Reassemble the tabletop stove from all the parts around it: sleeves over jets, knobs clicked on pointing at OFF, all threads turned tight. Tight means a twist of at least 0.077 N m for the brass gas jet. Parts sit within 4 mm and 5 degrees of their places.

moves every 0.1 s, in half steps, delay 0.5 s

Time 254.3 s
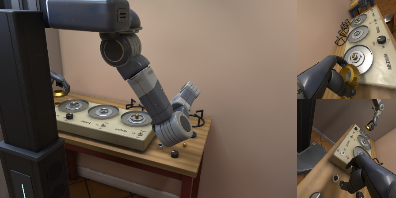C522 R517632487500600500407500536025t515519624i515575626m506544574r490540566l479539560e521587409 L373620565499600500403499478075t515499625i524409625m506409625r490458556l478458551e314547496

L514510492499490498500e504492511
Le502494506
L499498498
hold
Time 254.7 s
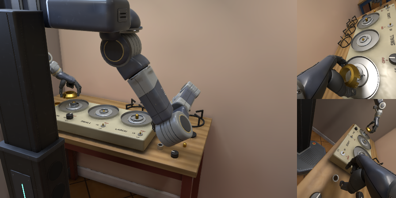C522 R517632487500600500407500536025t515519624i515575626m506544574r490540566l479539560e521587409 L391619560499600501408500462075t515499625i524409625m506409625r490457555l478458551e314543499

hold
L499502498
L499508498
L499510498500498500500
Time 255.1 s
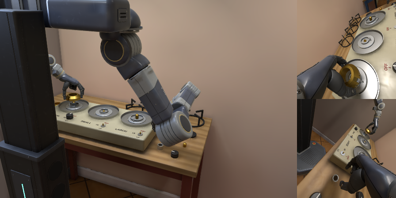C522 R517632487500600500407500536025t515519624i515575626m506544574r490540566l479539560e521587409 L394622559500600500410500456075t515499625i524409625m506409625r490457555l478458551e315542502

L499510498
L499510498
L501510497
L501510497
L501508497
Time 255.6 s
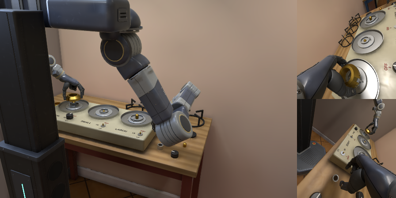C522 R517632487500600500407500536025t515519624i515575626m506544574r490540566l479539560e521587409 L394623559500600500410500456075t515499625i524409625m506409625r490457555l478458551e315543502

L499508498
L499510498
L499510498
L502508499
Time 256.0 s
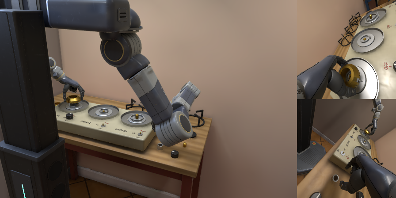C522 R517632487500600500407500536025t515519624i515575626m506544574r490540566l479539560e521587409 L394625559500600500411500455075t515499625i524409625m506409625r490457555l478458551e316544502

L502508499
L499508498
L499506498
hold
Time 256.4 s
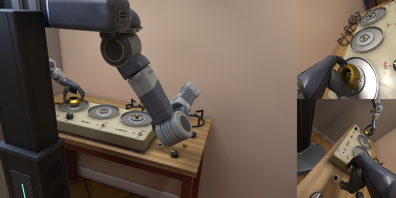C522 R517632487500600500407500536025t515519624i515575626m506544574r490540566l479539560e521587409 L394627559500600500411500455075t515499625i524409625m506409625r490457555l478458551e316546502

hold
R500512496500492500500t500502500i500497499 L499498498t501488501i499506501m500506500
R501524491500484500500t501508499i501490498m500500499r500500499l500501499 L500496500t500499500i500501500m500501500
R502528493502480499500t500503500i500496500m499500500r499500500l500501500 Lt500501500i500499500m500499500
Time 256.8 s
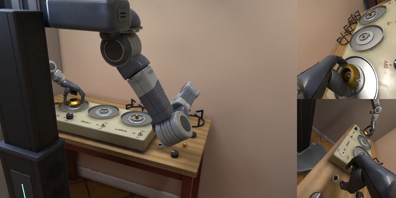C522 R517632487500600500407500536025t515519624i515575626m506544574r490540566l479539560e521587409 L394630559500600500411500455075t515499625i524409625m506409625r490457555l478458551e317548502

R500528496502480499500t501509499i501491499m500500498r500500498l500500498 L500492500t500502500i500497500m500497500
R500530496500484500500t500497501i500505501m500500501r500500501l500500501e513494512 L499472498t500503500i500496500m500496500e494478502
R501530497500490500500 L494452496t500507500i500492500m500492500r500501502l500501501e488466496
R499530498i499506501l500500501 L469446491502502499500t500510498i500489499m500487500r500502504l500502504e479470474
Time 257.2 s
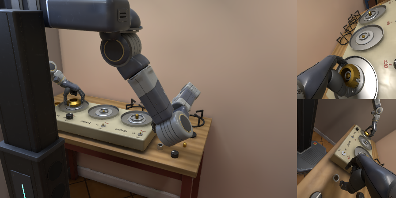C522 R517633486500600500406500534025t515519624i515574625m506544574r490540566l479539560e521587409 L394630559500600500411500455075t515499625i524409625m506409625r490457555l478458551e317548502

R499530498 L440452483500504500500r500504505l501503504
R499528496 L416476477500506500500t500504499i500495499r500502506l501501505
R499526498 L406502474500506500500
R500522500 L403520475500506500500l500500503e484522431
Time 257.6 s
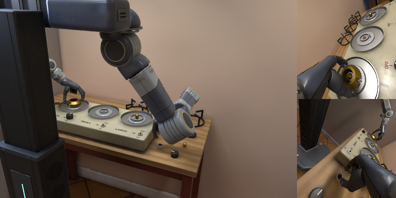C522 R517641486500600500402500520016t515525624i516569625m506543573r490540565l479539559e523586411 L394626560500600500411500455082t515503624i524405625m506406625r490457555l478458551e317546502

R500518500 L405526477500506500500r500500502e490518440
R499510498 L406528474498506501500r500500502l500500502
L406526474498506501500r500500502
L404528475500504500500r500500502
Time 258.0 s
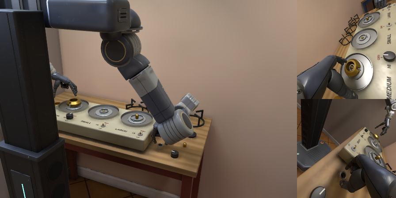C522 R517647485500600500402500519022t515521625i515573626m506543574r490540566l479539560e522587412 L380619556500600501409500458096t515512623i524395624m506394625r490460562l478461556e311542492

L407534476500504500500l501500501e503518469
L417546479501506502500e505520485
L431556482501506502500e507524497
L456554487498504501500e510528505
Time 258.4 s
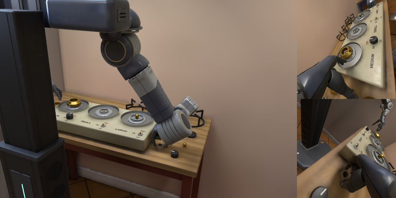C522 R517651486500600500402500519022t515521625i515573626m506543574r490540566l479539560e522588413 L359625551500600500407500462096t515512623i524394624m506394625r490460565l478461558e308547477

L480542493498504501500
L494524496
hold
hold
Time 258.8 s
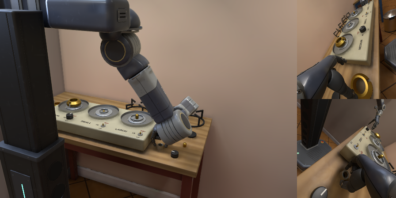C522 R517651485500600500402500519022t515521625i515573626m506543574r490540566l479539560e522588413 L340633546500600501406501465096t515512623i524394624m506394625r490460566l479461560e309552470

hold
Rt500506500i500495500
Rt500507500i500494500
Ri500494500
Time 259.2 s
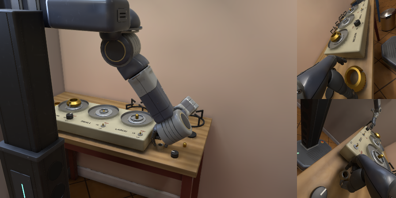C522 R517651486500600500402500519022t515521625i515573626m506543574r490540566l479539560e522588413 L336641545501600500405500467096t515512623i524394624m506394625r490460566l479461560e311557471

Rt500506500i500494500
Rt500502499i500497499
Rt500506498i501493498m500500499r500500499l500500499
Rt501510497i502490497m500500497r500500497l501500497
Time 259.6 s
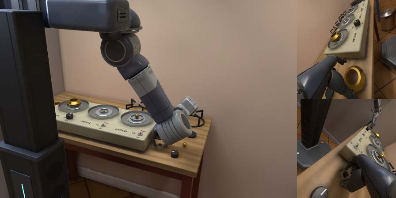C522 R517651486500600500402500519021t515522625i515572626m506543574r490540566l479539560e522588413 L336641545500600500405500467096t515512623i524394624m506394625r490460566l479461560e311557471

Rt501513497i502488497
R499496498t501512497i501489497m500500497r500500497
R499476498m500500497r500500497l501500498
R498452501m500500497l500500498
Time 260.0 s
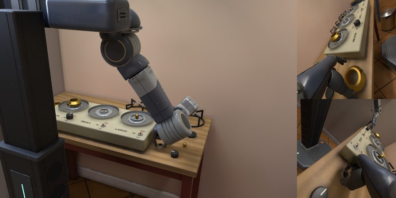C522 R517651486500600500402500519014t515527625i515567626m506543574r490540566l479539560e522588413 L336641545500600500405500467096t515512623i524394624m506394625r490460566l479461560e311557471

R491426510m500500497r500500497l500500498
R481412522m500500497r500500497l500500498e526482511
R466414541500498500500
R453428557m500500497r500501497l500501498
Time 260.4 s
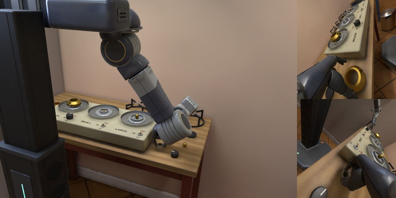C522 R517650486500600500402500519012t515528624i516566625m506544571r490540563l479539557e522588413 L336641545500600500405500467096t515512623i524394624m506394625r490460566l479461560e311557471

R443446569
R437460576
R434468579m500501498r499501499l500501499e516486580
R435472576e513482583
